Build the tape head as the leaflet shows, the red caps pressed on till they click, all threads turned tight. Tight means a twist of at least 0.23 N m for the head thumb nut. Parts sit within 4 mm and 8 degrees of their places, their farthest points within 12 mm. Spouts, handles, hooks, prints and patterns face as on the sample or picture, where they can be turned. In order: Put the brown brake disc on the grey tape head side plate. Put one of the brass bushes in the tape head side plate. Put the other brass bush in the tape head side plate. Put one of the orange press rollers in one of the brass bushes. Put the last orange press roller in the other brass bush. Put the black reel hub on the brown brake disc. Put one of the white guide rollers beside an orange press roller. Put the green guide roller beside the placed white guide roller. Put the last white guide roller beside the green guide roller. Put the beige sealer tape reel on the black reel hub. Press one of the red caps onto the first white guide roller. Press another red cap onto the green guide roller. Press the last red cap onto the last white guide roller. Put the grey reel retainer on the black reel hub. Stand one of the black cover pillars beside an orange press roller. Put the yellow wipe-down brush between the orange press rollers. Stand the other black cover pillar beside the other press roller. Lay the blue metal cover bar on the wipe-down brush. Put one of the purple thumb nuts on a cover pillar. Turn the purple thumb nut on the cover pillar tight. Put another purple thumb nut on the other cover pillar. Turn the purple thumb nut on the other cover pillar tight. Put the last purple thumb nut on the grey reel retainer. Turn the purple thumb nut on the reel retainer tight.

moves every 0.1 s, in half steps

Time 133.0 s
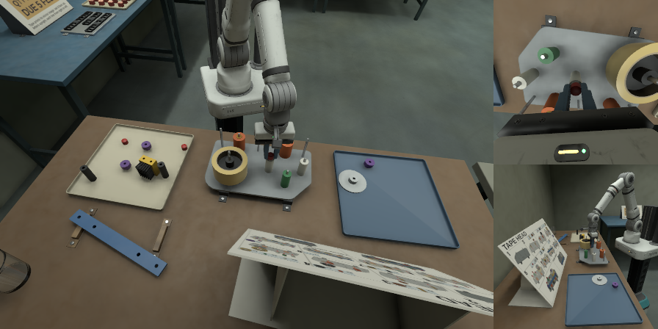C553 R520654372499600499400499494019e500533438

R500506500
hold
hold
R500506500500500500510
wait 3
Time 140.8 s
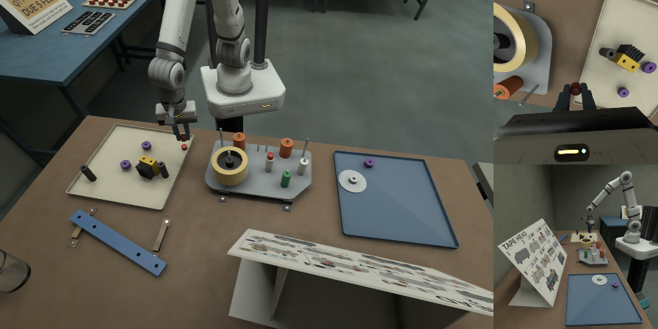C553 R452647384499600500402499482019e476528450

R603472465
R603472463500496500500
R603472465500494500500
R603472465500494498500
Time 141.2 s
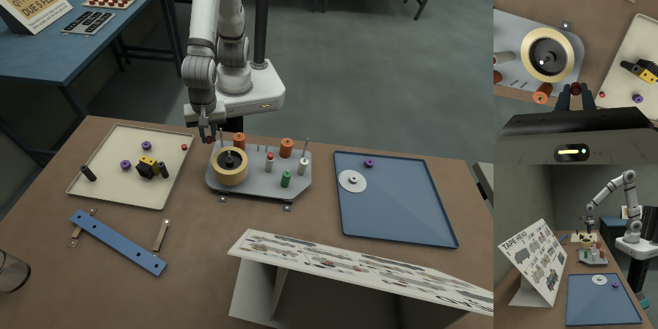C553 R474641377499600500402499479019e483527451

R603472465500494498500
R601474464
R603474465499496498500
R603472465499494498500
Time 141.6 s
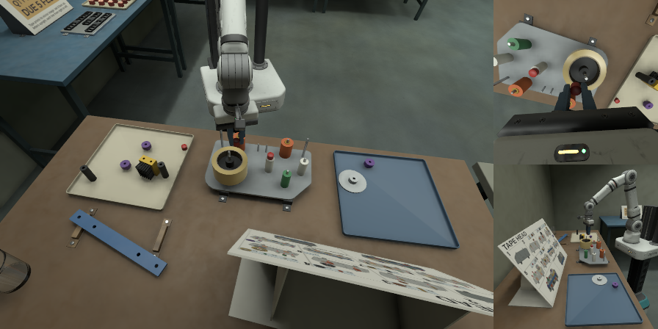C553 R496635370499600500403499475019e489528448

R602472467500494498500
R603474465500494500500
R603478465
R602488467500496498500
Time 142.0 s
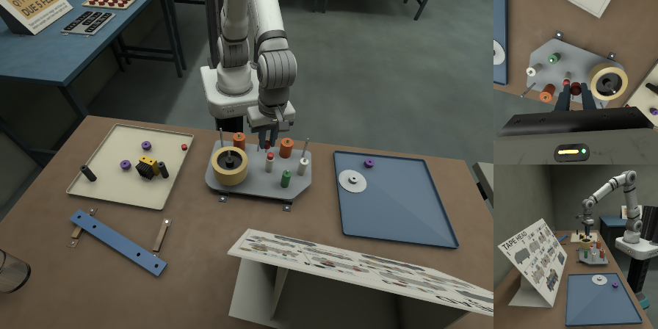C553 R517630362499600500404499472019e496530443

R598504468500494498500
R569540477
R536572488
R509580496
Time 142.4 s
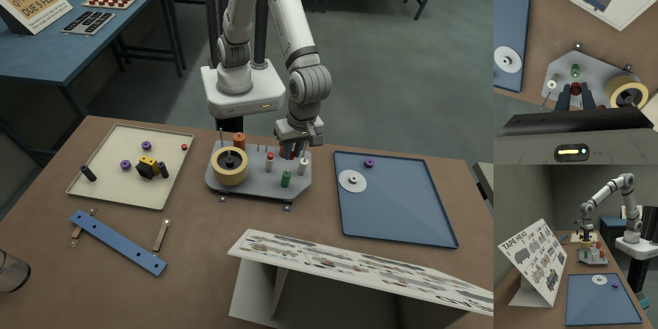C553 R532637357499600500405499469019e504536434

R500568500
R498546501
R498530501
hold
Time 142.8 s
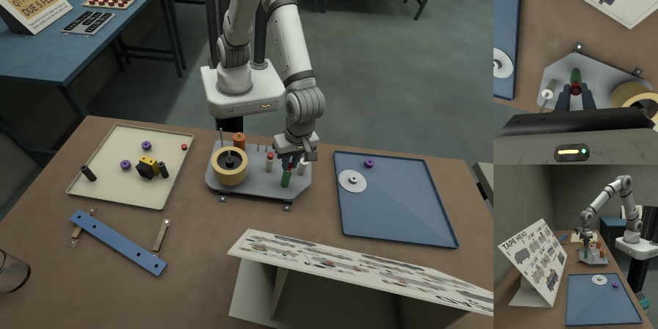C553 R532648357500600500405500469019e505538429

R500504500
hold
hold
R500506500
R500512500
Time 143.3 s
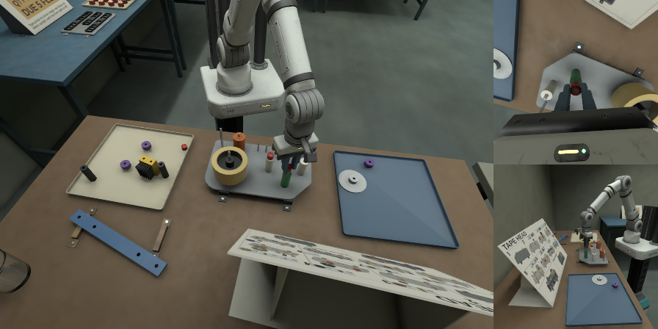C553 R532649357500600500405500469019e506539429

R500516502
R500516502498500500500
R500516500
R500516500
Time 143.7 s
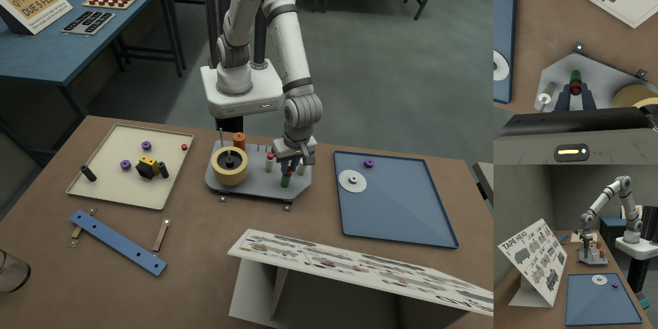C553 R532652357500600499405500469019e506540428

R500518500
R500518500
R500524500
R500530500
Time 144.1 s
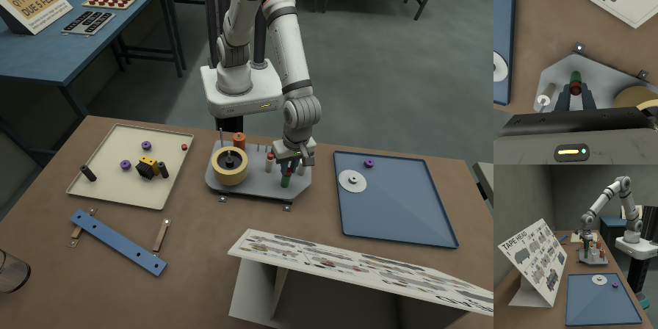C553 R532653357500600498405500469019e506540427

hold
hold
hold
R500518502
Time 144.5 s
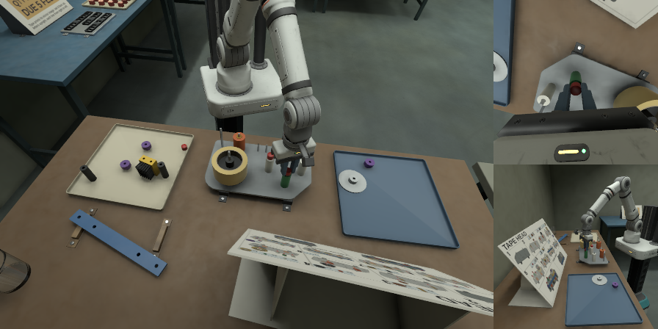C553 R532654357500600498405500469019e506540427

R500510502
R500502502
R500496502
hold
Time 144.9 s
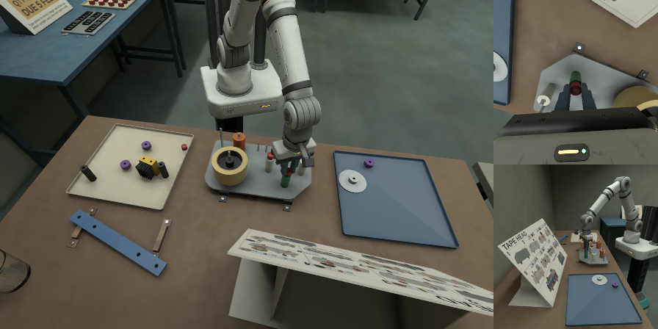C553 R532654357500600499405500469019e506540427

hold
R500500502
R500502502
R500504502
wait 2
R500504502502500500510
hold
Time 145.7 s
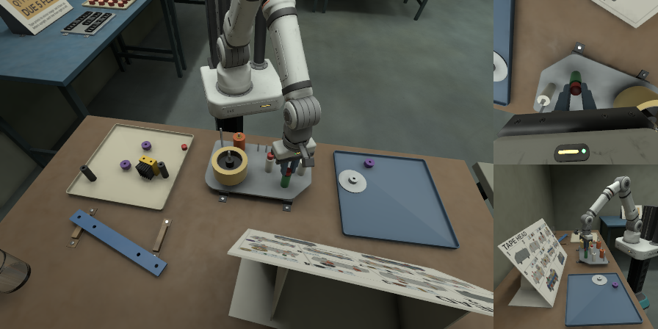C553 R532654357500600499405500469019e506540427

hold
hold
hold
hold
R500482498
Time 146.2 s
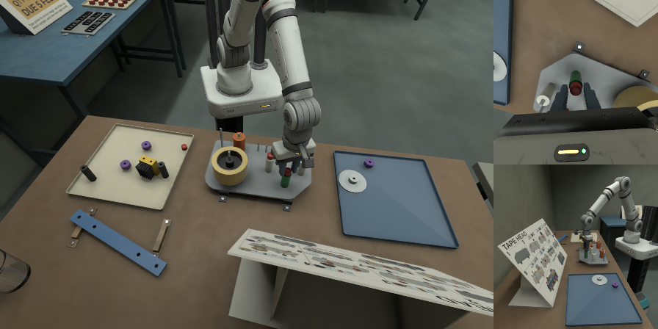C553 R532654357500600500405500469029e506540427

R500462498
R500436500
R500418502
R500400502
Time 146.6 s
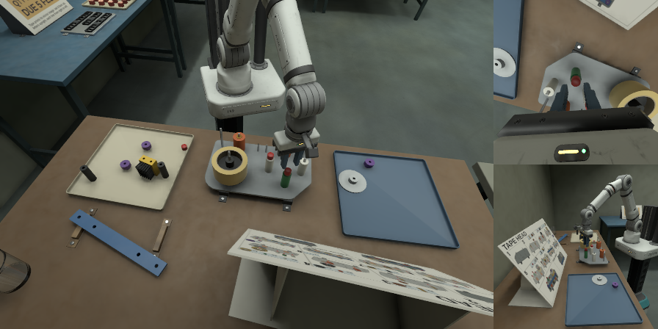C553 R532642357500600500405500469029e504537432

R493398504500496500508
R461424518500486500500
R429460533500476500500
R410496542500472500500
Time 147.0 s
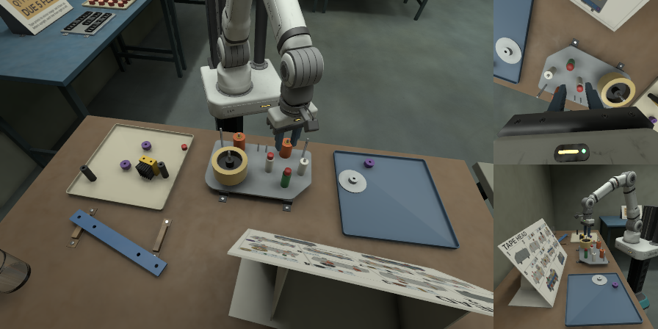C553 R525626361500600499408500460037e499531442

R405522545500470500500
R405536545500468502500
R405540545501468502500
R405540545502468500500
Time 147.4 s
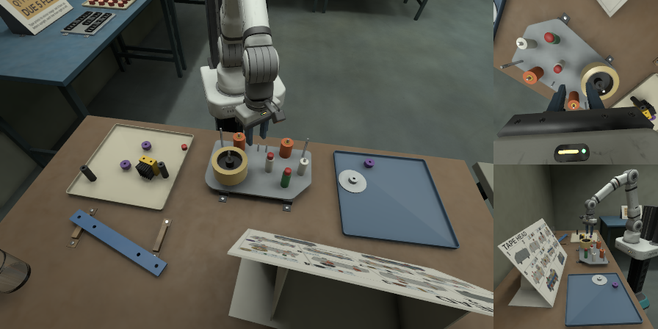C553 R505633371500600499420500440037e492528450

R405542545500470500500
R405542545500470502500
R407540546500468502500
R407540544500468502500
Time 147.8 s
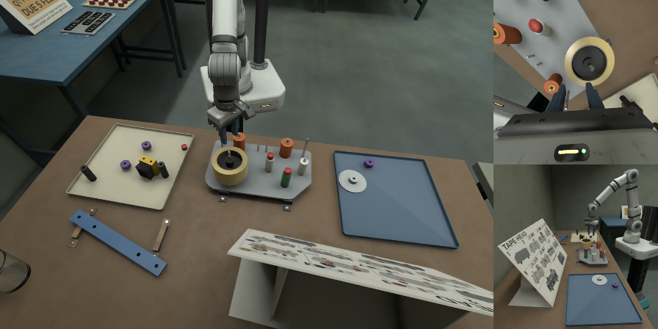C553 R487640379500600500433500426037e486526454

R406542544500468502500
R406542544501468502500
R406542544501470502500
R407542544500470502500
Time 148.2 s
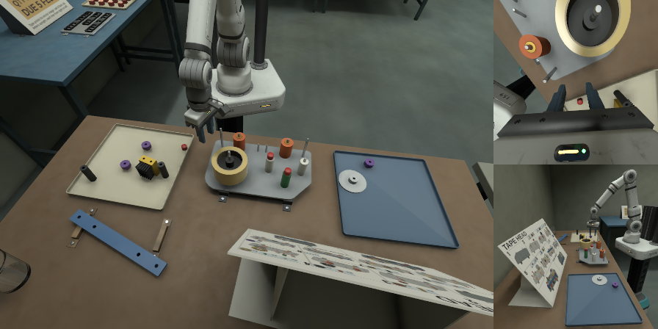C553 R465650390500600500454500411037e480527453

R407544544500470500500
R412548541500472500500
R422554535501474502500
R443554526501480502500
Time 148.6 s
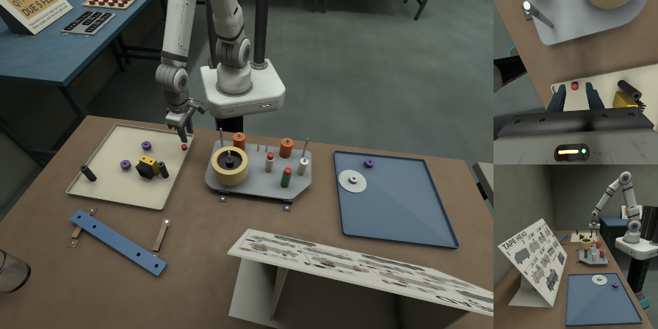C553 R447661398501600500474500403037e471529449

R463552518500486502500
R481542510
R493528503
R500514500
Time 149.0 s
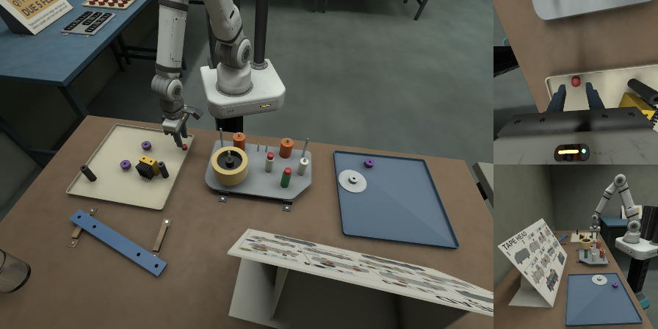C553 R442670401500600500480500402037e465532443

hold
hold
hold
R498508500
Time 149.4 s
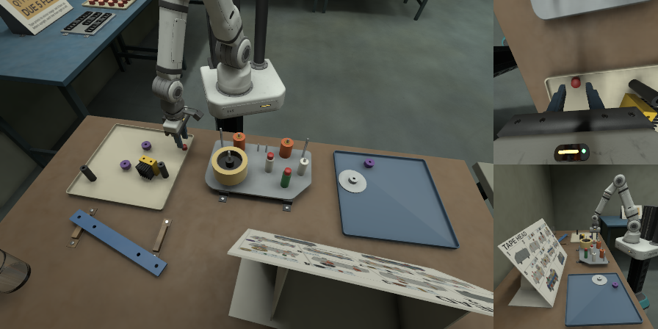C553 R442670401500600499480499402037e465532443

R498518500
R500528500502500500500
R500530500
R500524498
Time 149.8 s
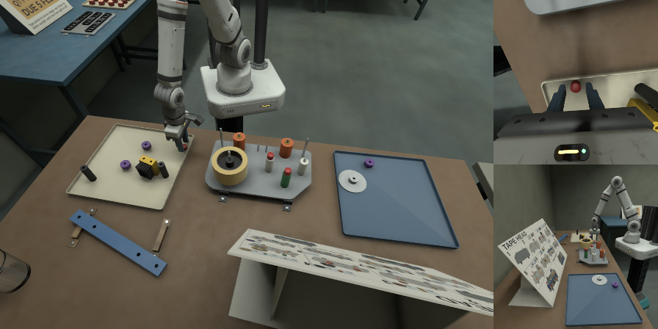C553 R442676401500600500480500402037e463535438

R500516500
R500508500
hold
hold
R500500500500500500463
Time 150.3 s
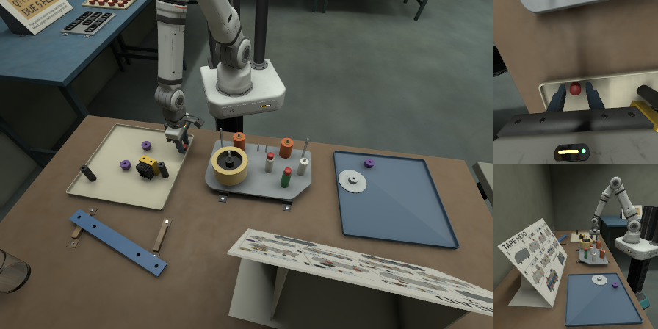C553 R442678401500600500480500402037e462536437

hold
hold
hold
hold
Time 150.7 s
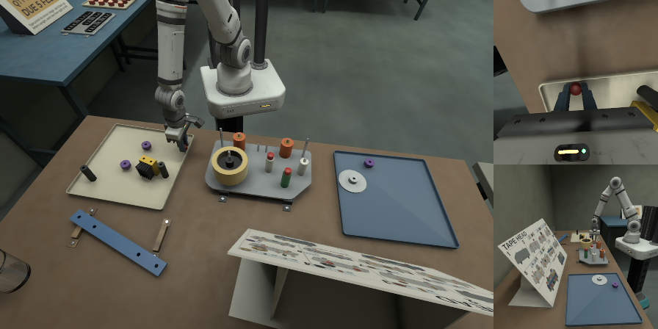C553 R442678401500600500480500402021e462536436

hold
hold
hold
R500482500
R500464500
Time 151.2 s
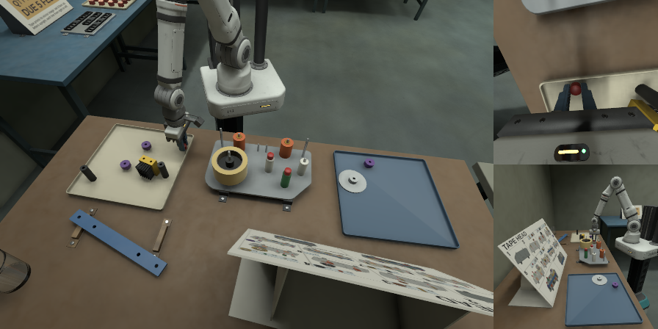C553 R442675401500600500480500402020e462535437

R500438502
R500418500
R504402499
R513398497
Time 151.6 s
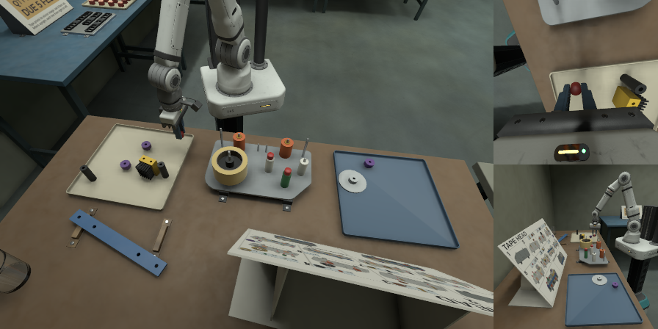C553 R442657401499600500480500402020e470529450

R542414487500504500500
R573436476500510498500
R595462471500512498500
R604478469500512498500
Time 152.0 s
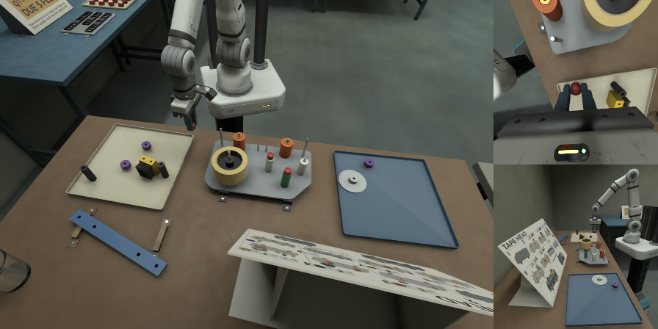C553 R455646397499600500474500403020e479525461

R608490470500512500500
R608496468500512498500
R608498468500512498500
R608496468499514498500
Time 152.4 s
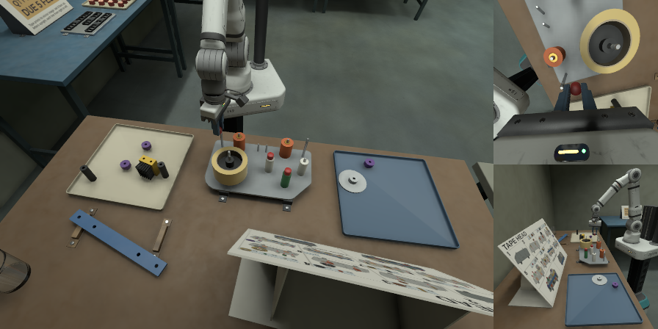C553 R480644389499600501465500406020e485525460

R608496470499514498500
R608498470500512498500
R608498468500512498500
R608498468500514500500
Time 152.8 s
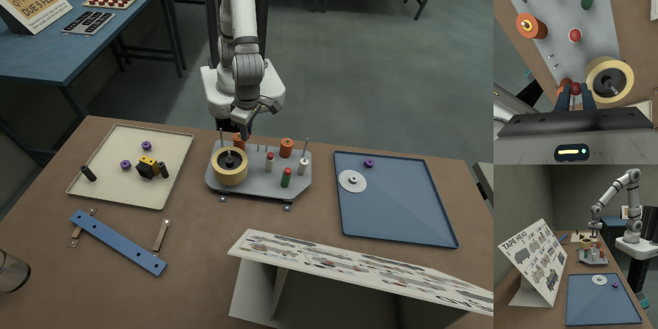C553 R500643384499600500457500410020e490526455

R608498468500514500500
R608498468500512498500
R608498468499512498500
R608500468499512498500
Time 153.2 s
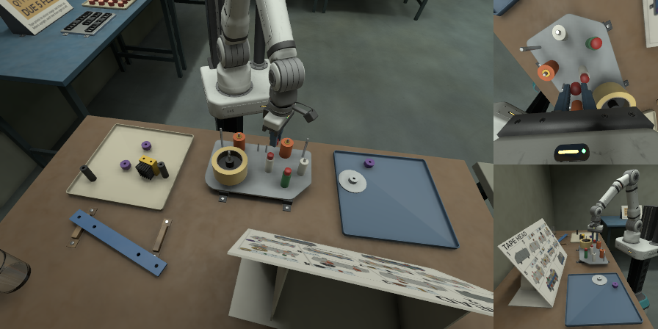C553 R526642376499600500448499415020e498529447

R603506471500512498500
R597512471500512498500
R579520478500510500500
R559526483500506500500
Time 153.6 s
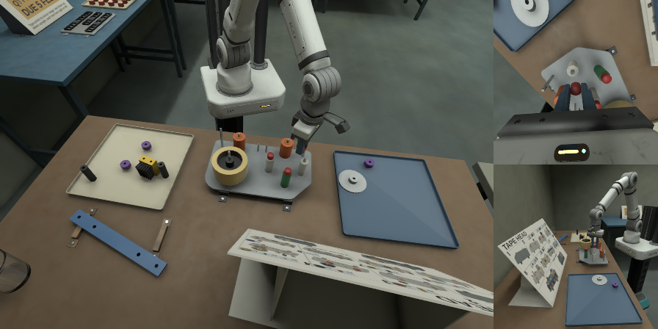C553 R544644371499600501441500419020e508534439

R533526491500504498500
R514522495
R504512499
R502504500498500500500
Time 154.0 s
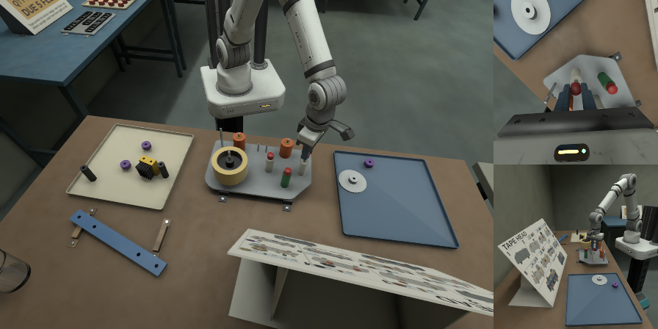C553 R548648370500600501440500420020e511537435

hold
hold
R498506501
R498514500
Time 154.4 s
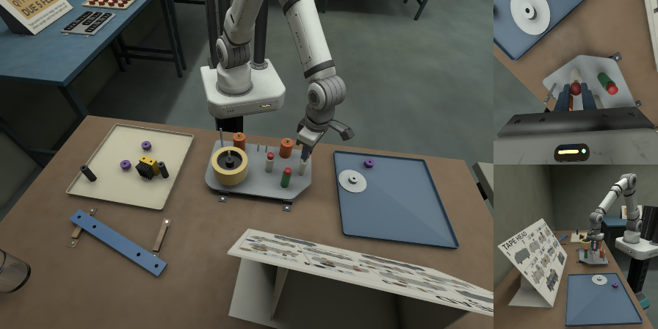C553 R547649370500600500440500420020e511536435

R498518500
R500516500
R500516502
R500518502
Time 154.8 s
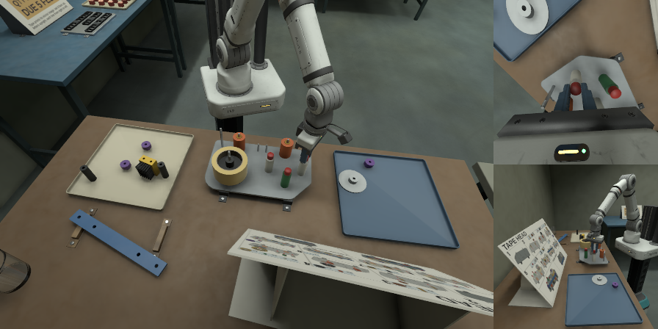C553 R547653370500600500440500420020e512537434

R500520500
R498520500
R498524501
R498530501501500502500
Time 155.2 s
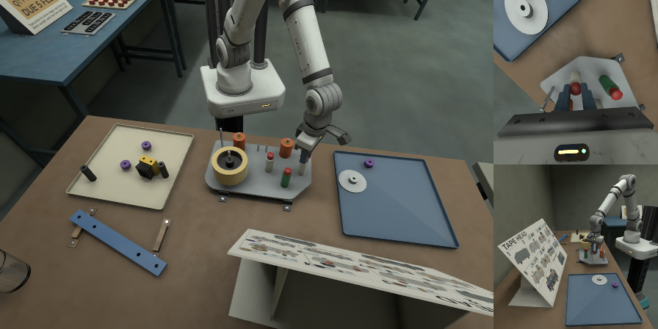C553 R547653370501600499440500420020e512538433

hold
hold
R498536501
R498540501
hold
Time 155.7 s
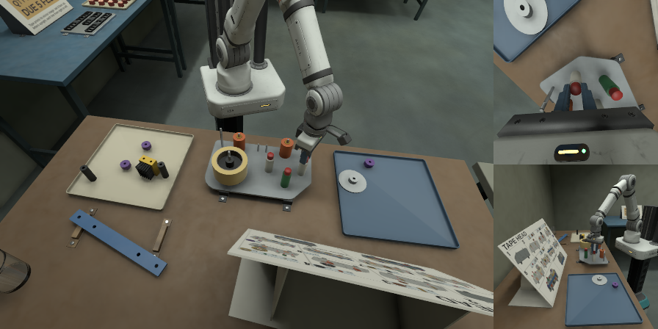C553 R547654370500600499440499420020e512538433

R498538501
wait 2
R498526501
R498514501
R498506501
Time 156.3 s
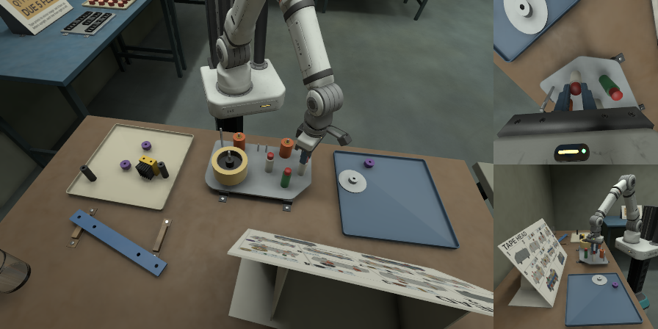C553 R547654370500600500440500420020e512538433

R498498501
R498496501
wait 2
R498500501
R498504501
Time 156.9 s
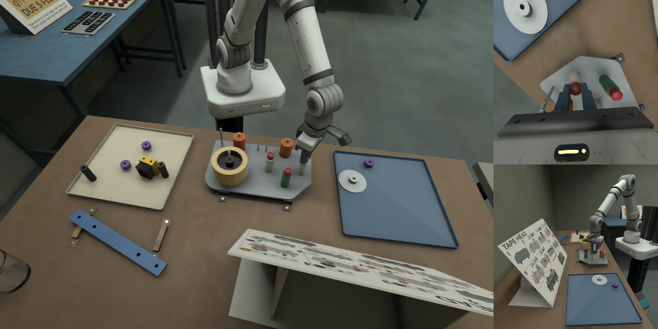C553 R547654370500600500440500420020e512538433

hold
hold
R498504501500500500510
R498504501500500500509
hold
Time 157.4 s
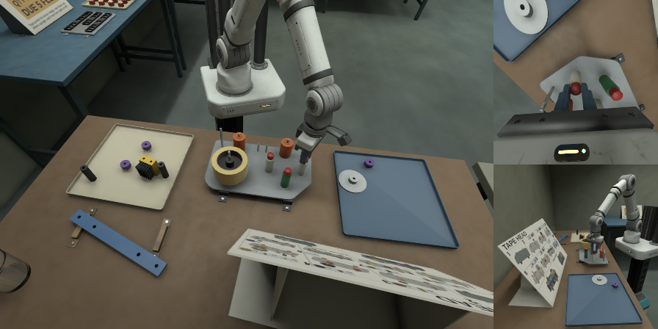C553 R547654370500600500440500420024e512538433

hold
hold
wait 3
R500486500
R502468499
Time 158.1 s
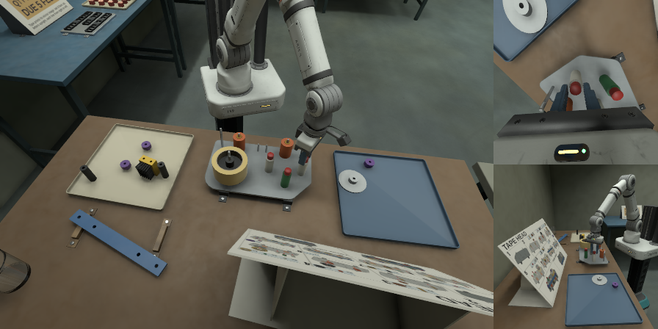C553 R547653370500600500440500420029e512538433

R515450499
R533446500500500500517
R563472496
R586508492
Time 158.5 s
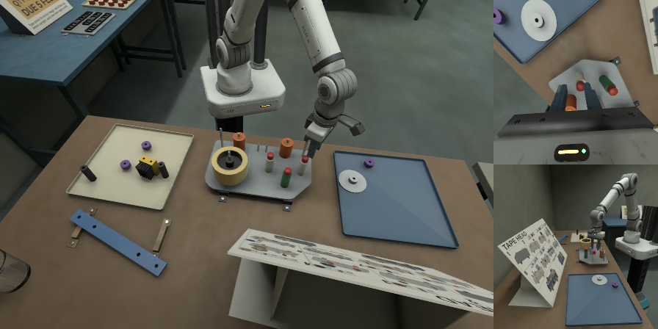C553 R554644369500600499440499420036e513537436

R599534490
R596544492
R594548495
R590550494
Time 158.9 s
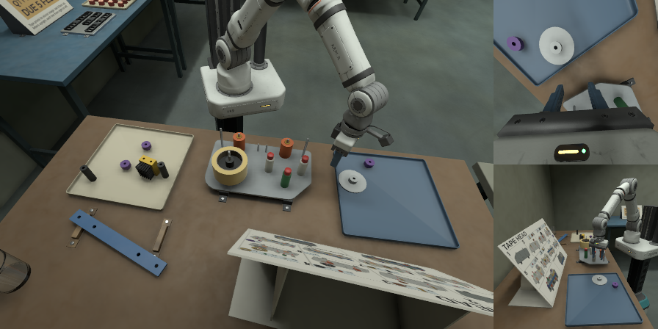C553 R575652367499600500440499420046e526546429

R584554493
R573554495
R556552497
R540546497
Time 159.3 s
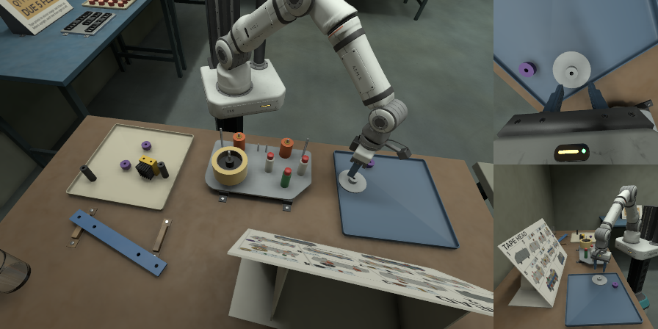C553 R590664366499600500440500420046e537557424

R521536499
R508524500
R502512500
hold
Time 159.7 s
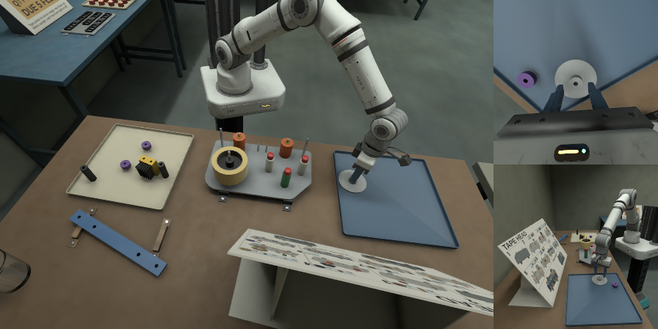C553 R593669366500600500440500420046e540561422

hold
hold
R500514500
R500530500
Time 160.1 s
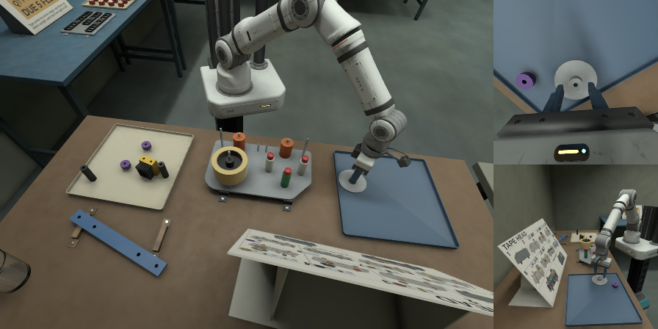C553 R593671366500600500440500420046e540561422

R500534500
R498526501
R498516501
hold
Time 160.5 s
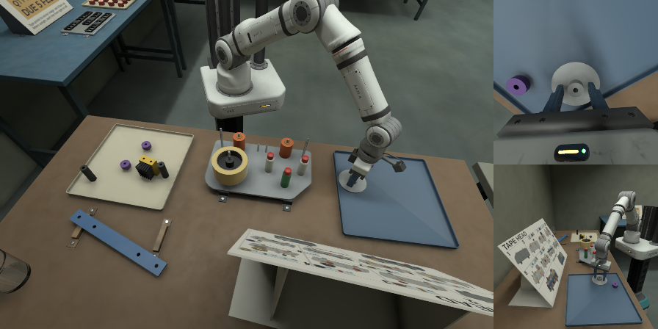C553 R593676366500600500440500420046e542564420

hold
R500498500500500500460
R500498500500500500460
R500498500500500500460
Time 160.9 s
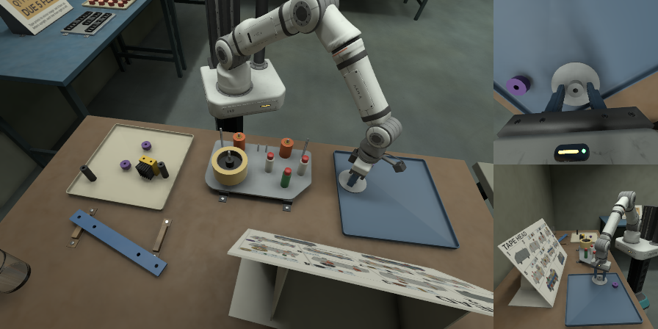C553 R593676366500600500440500420037e542564420

R500500500500500500460
hold
hold
hold
hold
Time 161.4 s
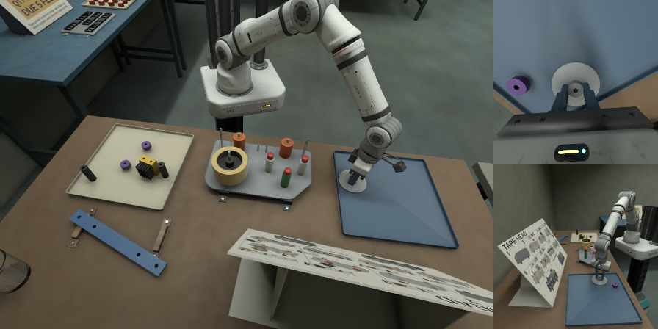C553 R593676365500600500440500420027e542564420

R500482500
R500462500
R500434500
R498414501
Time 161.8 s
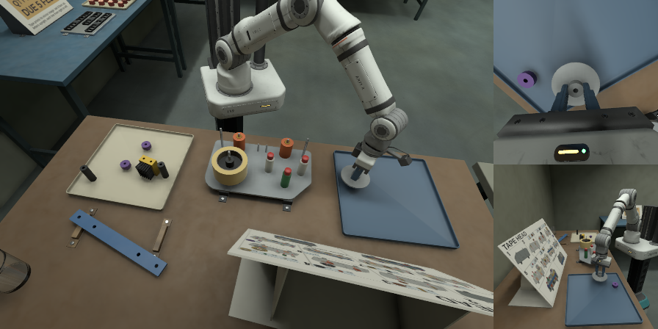C553 R593666365500600500440500420027e540560422

R484400500
R463402501
R432422500
R407446501
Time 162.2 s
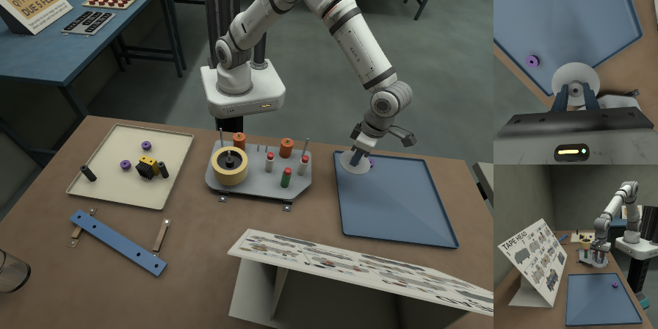C553 R583648366500600500440500420027e531549428

R395464502
R389472501
R387478502
R387480502
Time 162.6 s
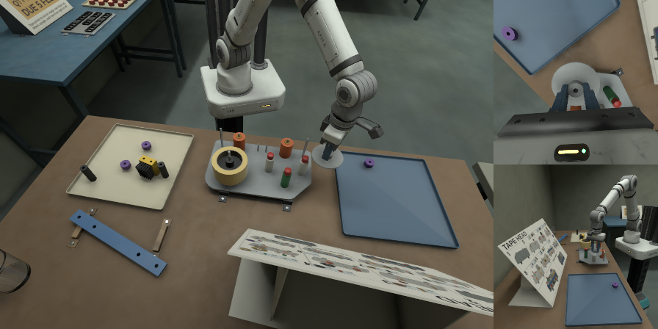C553 R559643366500600500440500420027e517540433

R388480503
R388480503
R387480502
R387480502
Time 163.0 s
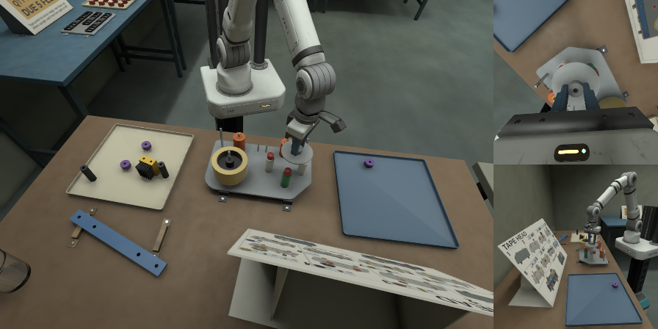C553 R535639367500600500440500420027e505533439

R387480500
R387480500
R387480502
R387482502
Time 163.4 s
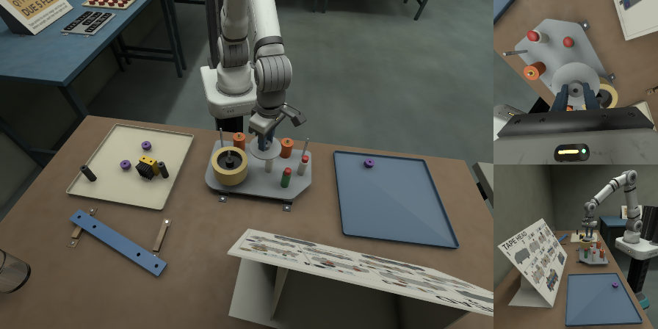C553 R511635367500600500440500420027e495529445

R391488501
R397494500
R411504502
R432516502
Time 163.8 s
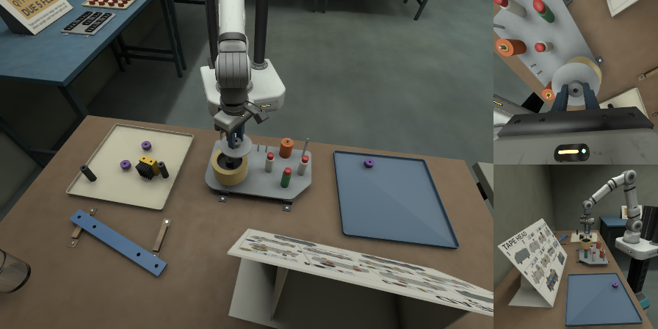C553 R491634368500600500440500420027e488528447

R461522501
R482522498
R494512499
hold
